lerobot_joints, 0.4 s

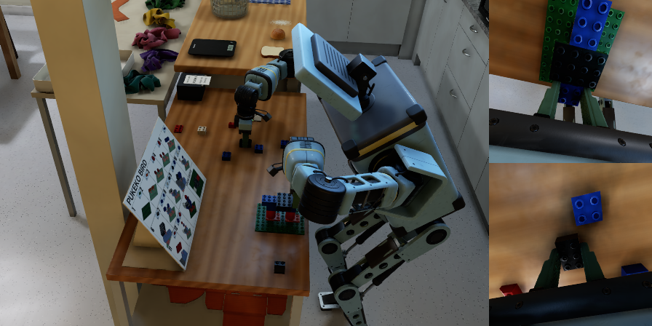R joints 110 68 -83 121 84 -89 -116, 435 -327 19, 0 -1 -100, 20 98 -1, 30. L joints 145 32 -105 136 102 -75 88, 331 105 90, 0 0 -100, -21 -98 -1, 30. Torso joints 331. Base. Camera 656 1233 1164, -11 -77 -62, -99 13 1
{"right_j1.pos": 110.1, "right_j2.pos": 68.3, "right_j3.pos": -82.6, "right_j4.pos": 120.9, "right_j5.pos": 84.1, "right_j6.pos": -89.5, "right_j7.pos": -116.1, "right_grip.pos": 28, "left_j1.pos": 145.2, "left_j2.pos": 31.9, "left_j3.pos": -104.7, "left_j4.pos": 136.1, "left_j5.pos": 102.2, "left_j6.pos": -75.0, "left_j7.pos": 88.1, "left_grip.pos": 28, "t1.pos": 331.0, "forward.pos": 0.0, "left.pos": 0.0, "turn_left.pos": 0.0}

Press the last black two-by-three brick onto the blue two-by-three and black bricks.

{"right_j1.pos": 110.1, "right_j2.pos": 68.3, "right_j3.pos": -82.6, "right_j4.pos": 120.8, "right_j5.pos": 84.1, "right_j6.pos": -89.5, "right_j7.pos": -116.2, "right_grip.pos": 0, "left_j1.pos": 144.3, "left_j2.pos": 31.6, "left_j3.pos": -105.5, "left_j4.pos": 136.2, "left_j5.pos": 100.7, "left_j6.pos": -74.6, "left_j7.pos": 88.1, "left_grip.pos": 0, "t1.pos": 330.8, "forward.pos": 0.1, "left.pos": -0.2, "turn_left.pos": 0.0}
